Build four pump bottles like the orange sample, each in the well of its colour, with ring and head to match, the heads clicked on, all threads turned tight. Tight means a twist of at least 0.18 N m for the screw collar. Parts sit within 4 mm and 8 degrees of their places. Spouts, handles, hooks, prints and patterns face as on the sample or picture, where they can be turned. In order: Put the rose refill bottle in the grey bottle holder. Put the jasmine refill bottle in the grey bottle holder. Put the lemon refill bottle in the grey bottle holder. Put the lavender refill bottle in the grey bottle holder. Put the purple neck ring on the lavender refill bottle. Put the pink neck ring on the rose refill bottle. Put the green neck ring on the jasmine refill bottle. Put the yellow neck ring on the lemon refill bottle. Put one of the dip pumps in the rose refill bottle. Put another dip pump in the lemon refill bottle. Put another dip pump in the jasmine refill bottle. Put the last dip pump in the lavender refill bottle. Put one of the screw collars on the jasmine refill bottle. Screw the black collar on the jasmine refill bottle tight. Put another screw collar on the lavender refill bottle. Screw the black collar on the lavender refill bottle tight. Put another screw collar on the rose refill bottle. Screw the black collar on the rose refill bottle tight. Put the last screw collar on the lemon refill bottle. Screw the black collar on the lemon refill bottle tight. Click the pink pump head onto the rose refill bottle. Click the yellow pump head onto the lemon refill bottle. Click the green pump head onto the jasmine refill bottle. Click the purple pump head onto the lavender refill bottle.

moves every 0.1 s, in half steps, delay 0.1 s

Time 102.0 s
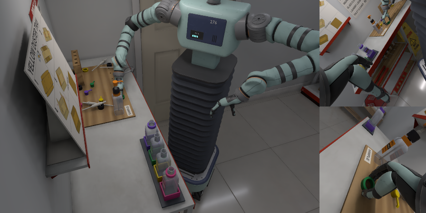C541 R448715521500600500496500400034t513512605i518559606m503559606e462640608 L574675439500600500600500504081t513510603i518411604m503410605e661597443

Rt501512498i499493498
Rt501513498i499492498m500495499
Rt501512498
hold
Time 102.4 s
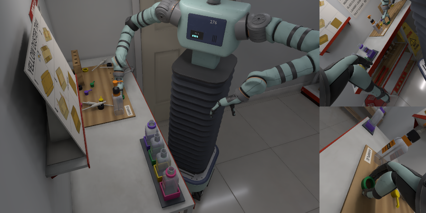C541 R448715521500600500496500400033t513514605i517560605m503559605e462640608 L574675439500600500600500504081t513510603i518411604m503410605e661597443

hold
R503482500
R507468499500502500500
R525460492500504500500
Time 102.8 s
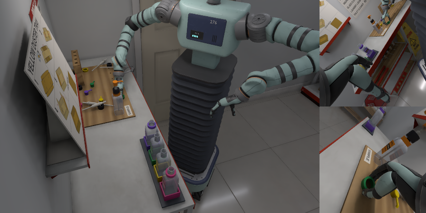C541 R448714520500600500496500400033t513514604i517560605m503559606e462639608 L574675439500600500600500504081t513510603i518411604m503410605e661597443

R547456480500504500500
R569454469500504500500
R585454460500504500500
R587454453500504500500e526558475
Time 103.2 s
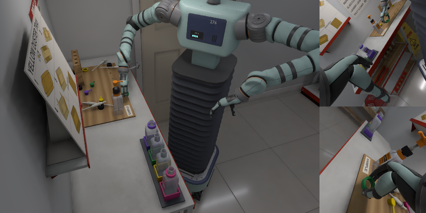C541 R458705516500600500493500400033t513514604i517560605m503559606e465641609 L574675439500600500600500504081t513510603i518411604m503410605e661597443

R586458449e525564459
R583460443499502498500e518564442
R579460439499504498500
R575460434
